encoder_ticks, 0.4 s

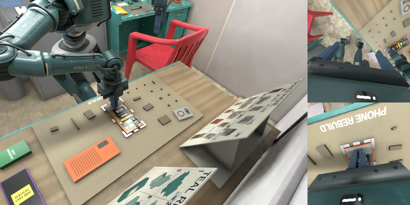R joints 61 85 -77 128 77 -79 -100, 317 -343 31, 1 0 -100, 58 82 0, 5. L joints 111 6 -86 83 -70 98 -101, 413 -47 273, 0 0 -100, 0 -100 0, 110. Torso joints 404. Base. Camera 543 -834 614, -9 69 -72, 96 25 12
2741,3012,1170,3508,2930,1152,908,5,3312,2112,1065,2988,1254,3163,900,110,404,0,0,2048

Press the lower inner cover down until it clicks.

2745,3015,1176,3514,2939,1143,909,20,3313,2112,1066,2987,1255,3164,900,110,403,0,0,2048
